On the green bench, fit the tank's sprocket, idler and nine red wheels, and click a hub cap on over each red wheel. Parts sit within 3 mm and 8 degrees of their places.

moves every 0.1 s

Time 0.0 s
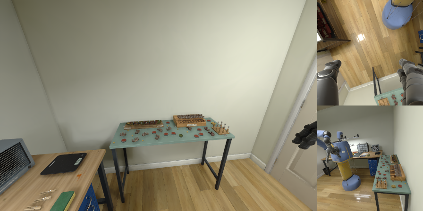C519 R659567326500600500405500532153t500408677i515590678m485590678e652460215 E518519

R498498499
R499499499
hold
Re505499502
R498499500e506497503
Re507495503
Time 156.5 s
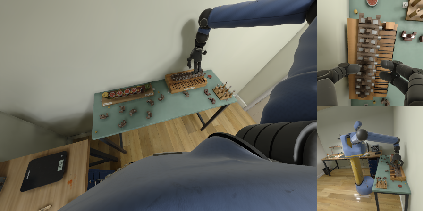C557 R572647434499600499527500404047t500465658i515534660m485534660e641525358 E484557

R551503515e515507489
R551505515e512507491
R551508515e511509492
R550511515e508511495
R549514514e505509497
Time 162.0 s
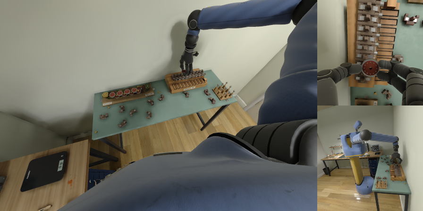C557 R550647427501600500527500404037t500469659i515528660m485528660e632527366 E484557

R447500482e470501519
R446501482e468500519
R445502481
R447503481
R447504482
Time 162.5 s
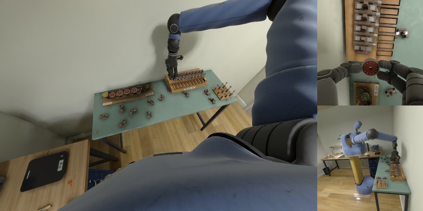C557 R524648419500600500527500404037t500469659i515528660m485528660e614526376 E484557

R447505482e463504517
R446505481e458505517
R447506482e460505515
R447507482
R447508482
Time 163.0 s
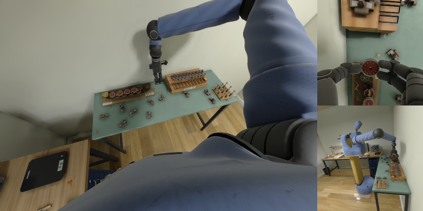C557 R496652410500600500527500404037t500469659i515528660m485528660e591528385 E484557

R447509482
R450510483e456511510
R453511484e458511508
R463511487e467510505
R474510490
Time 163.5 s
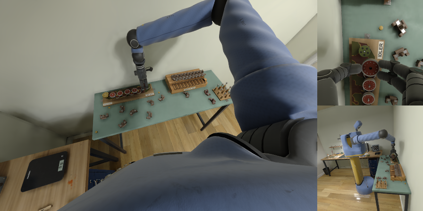C557 R469658401500600499527499404037t500469659i515528660m485528660e568534390 E484557

R485507494
R493504497
R497502498
hold
hold
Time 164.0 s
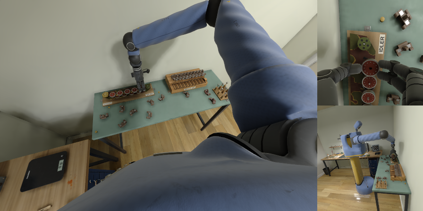C557 R464661399500600499527499404037t500469659i515528660m485528660e564536391 E484557

hold
hold
R500501498
R500503498
R499504498
R499505499
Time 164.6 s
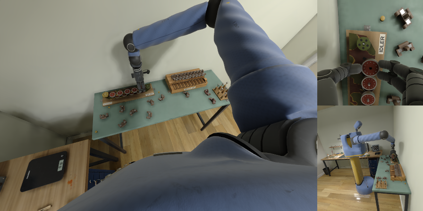C557 R464663399500600499527499404037t500469659i515528660m485528660e563537391 E484557

R499507499
R500508499
R500507499
R500505499
hold
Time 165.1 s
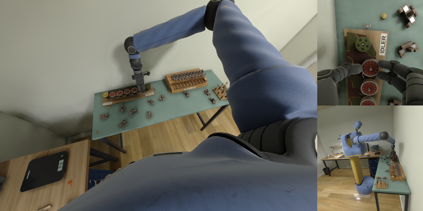C557 R464667399500600499527500404036t500469658i515528660m485528660e563539391 E484557

hold
Rt500505498i500496499m500496499
R499499499t500502500i500499500m500499500
Rt500499500i500501500m500501500
R499498498t500498500i500502500m500502500
R500495498t500497500i500503500m500503500
R500490499501499500500t500502500i500499500m500499500
R501483499500496500500t500506499i500496499m500496499
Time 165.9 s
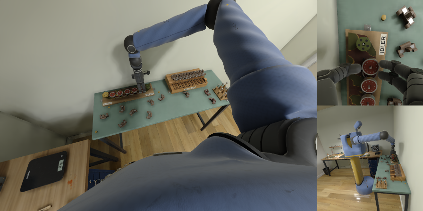C557 R464664399500600500528500404040t500468659i515530660m485530660e564538391 E484557

R504480499500492500500t500508498i500494498m500494498
R508485499500487500500t500507500i500494500m500495500
R512492499500483500500t500507501m500496501e509488498
R514497500500481500500t500501501i500496501m500496501e510492498
R513498500500481500500t500501500i500496500m500496500e510494498
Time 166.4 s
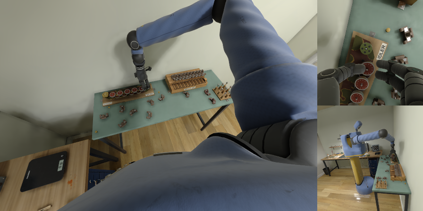C557 R470659399500600500554500416024t500477659i515523660m485522660e568531390 E484557

R512500499500481500500t500502500i500496500m500496500e509498499
R510500499500481500500t500498500i500500501m500500501e508498499
R510501499500481500500t500501499i500498499m500498499
R510502499500481499500t500502500i500498500m500499500
R510500500500482499500t500502499i500498499m500498499
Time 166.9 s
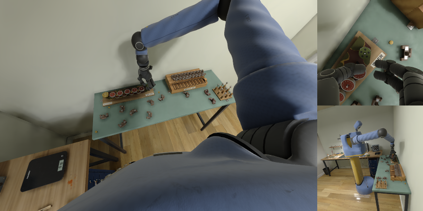C557 R475661400500600500580500441019t500478658i515519660m485520660e573529389 E484557

R509500499500481500500t500503499i500497499m500497499
R509501499500481500500t500501500i500499500m500499500
R509501499500481500500t500502500i500499500m500499500
R509502499500481500500t500500501i500501501m500501501
R508502499500481500500e504494498
